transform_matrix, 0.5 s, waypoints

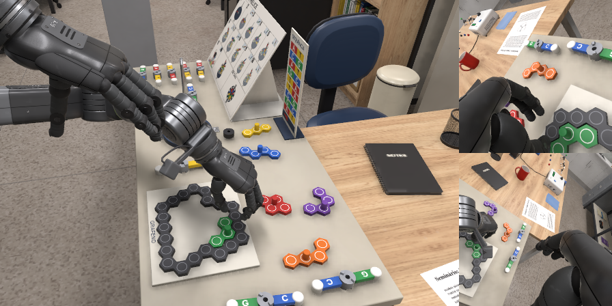R 436 -26 384, 0 0 -100, 100 0 0, 96, tips 15 -12 123, 21 106 124, 4 106 125, -13 107 122, -28 104 102. L 614 90 78, 1 3 -100, -92 39 0, 27, tips 15 -26 124, 24 -68 126, 6 -68 126, -10 -41 66, -21 -39 59. Base. Camera 537 -414 647, 10 76 -64, 99 -13 0
right matrix: -0.002 1.000 0.000 0.436 1.000 0.002 -0.001 -0.026 -0.001 0.000 -1.000 0.384; gripper: 0.096; thumb: 0.015 -0.012 0.123; index: 0.021 0.106 0.124; middle: 0.004 0.106 0.125; ring: -0.013 0.107 0.122; little: -0.028 0.104 0.102
left matrix: -0.394 -0.919 0.012 0.614 -0.918 0.395 0.027 0.090 -0.030 0.000 -1.000 0.078; gripper: 0.027; thumb: 0.015 -0.026 0.124; index: 0.024 -0.068 0.126; middle: 0.006 -0.068 0.126; ring: -0.010 -0.041 0.066; little: -0.021 -0.039 0.059
base: 0.000 0.000 0.000

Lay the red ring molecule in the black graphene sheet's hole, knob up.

right matrix: -0.002 1.000 -0.001 0.436 1.000 0.002 -0.002 -0.026 -0.002 -0.001 -1.000 0.384
left matrix: 0.174 -0.985 -0.003 0.714 -0.985 -0.174 0.001 0.154 -0.002 0.003 -1.000 0.068; gripper: 0.028; middle: 0.006 -0.068 0.125
